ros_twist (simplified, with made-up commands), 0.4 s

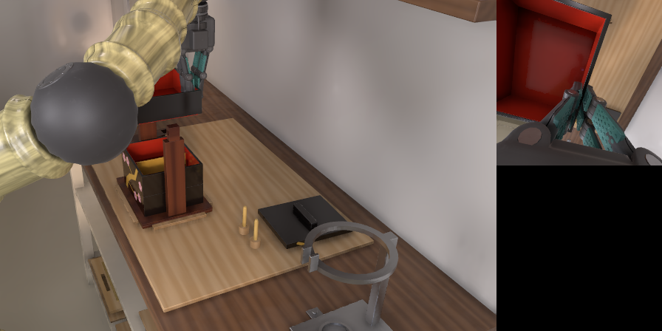R 673 25 1136, -1 -1 -100, 98 22 -1, 5. Base. Camera 524 -967 1517, 23 84 -49, 97 -25 4

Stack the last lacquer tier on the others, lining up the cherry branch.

twist: {linear: {x: 0.003, y: -0.001, z: -0.139}, angular: {x: 0.01, y: 0.02, z: 0.00}}
gripper: {position: 0.000}
cmd_vel: {linear: {x: 0.000, y: 0.000}, angular: {z: 0.000}}
